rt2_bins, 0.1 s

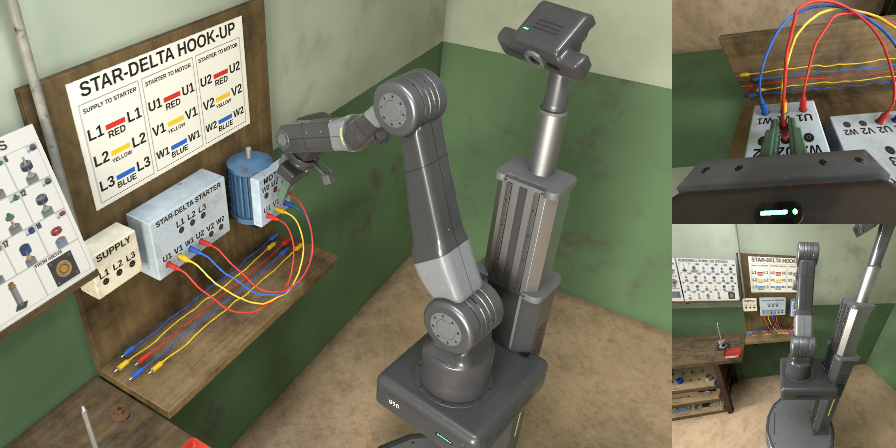R -4 -578 1026, 7 -43 -90, 99 15 0, 11. Base. Camera 939 465 1903, -60 -56 -57, -68 73 0

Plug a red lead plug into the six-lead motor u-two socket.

0 128 125 128 128 128 128 255 128 128 128
